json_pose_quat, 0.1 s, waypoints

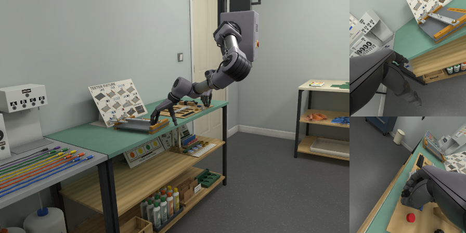R 320 -499 28, -1 0 -100, 26 97 -1, 20, tips 15 28 125, 22 64 126, 5 63 126, -11 40 66, -27 38 60. L 320 390 133, 0 0 -100, -100 0 0, 96, tips 15 12 123, 26 -105 124, 5 -106 125, -16 -106 122, -40 -102 103. Base. Camera -237 1685 541, 35 -90 -26, -94 -35 -4
{"right": {"position": [0.320, -0.499, 0.028], "rotation": [0.003, -0.129, -0.992, 0.003], "gripper": 0.020, "thumb": [0.015, 0.028, 0.125], "index": [0.022, 0.064, 0.126], "middle": [0.005, 0.063, 0.126], "ring": [-0.011, 0.040, 0.066], "little": [-0.027, 0.038, 0.060]}, "left": {"position": [0.320, 0.390, 0.133], "rotation": [0.000, 0.707, -0.707, 0.000], "gripper": 0.096, "thumb": [0.015, 0.012, 0.123], "index": [0.026, -0.105, 0.124], "middle": [0.005, -0.106, 0.125], "ring": [-0.016, -0.106, 0.122], "little": [-0.040, -0.102, 0.103]}, "base": [0.000, 0.000, 0.000]}

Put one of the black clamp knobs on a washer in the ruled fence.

{"right": {"rotation": [0.001, -0.133, -0.991, 0.002], "gripper": 0.005, "thumb": [0.015, 0.032, 0.124], "index": [0.022, 0.060, 0.125], "middle": [0.005, 0.063, 0.125], "ring": [-0.012, 0.041, 0.065]}, "base": [0.000, 0.001, 0.000]}
